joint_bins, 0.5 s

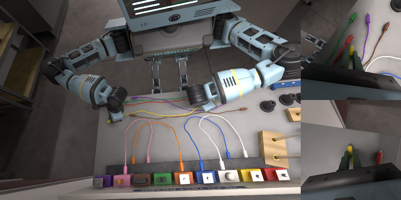R joints 145 59 -112 131 -105 102 -44, 447 -345 19, 19 -46 -87, -92 -38 0, 12. L joints 144 24 -110 115 -69 102 17, 398 170 20, -19 48 -86, 93 37 -1, 12. Torso joints 276. Base. Camera 676 -50 734, -41 -10 -91, 5 99 -14

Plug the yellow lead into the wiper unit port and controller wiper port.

152 114 146 129 152 132 95 0 145 127 147 138 119 146 72 1 127 128 128 128
